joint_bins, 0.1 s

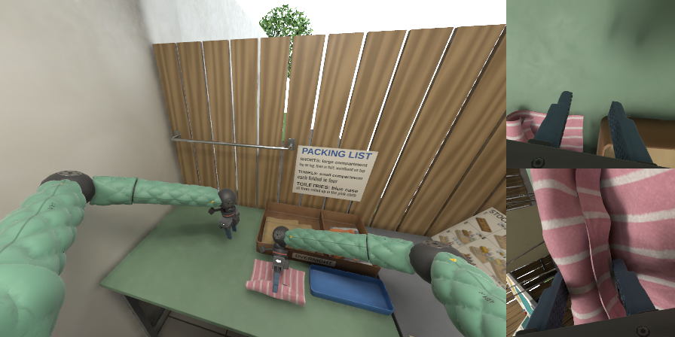R joints 68 20 -104 86 -65 87 -27, 574 34 39, -75 0 -66, 66 -1 -75, 47. L joints 84 54 -107 109 -98 68 -42, 709 276 152, -1 -7 -100, 99 -14 0, 40. Torso joints 833. Base. Camera 155 27 822, 86 22 -46, 25 -97 0

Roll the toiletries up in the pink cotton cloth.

127 127 129 124 133 133 126 106 128 128 128 128 128 128 128 93 128 128 128 128
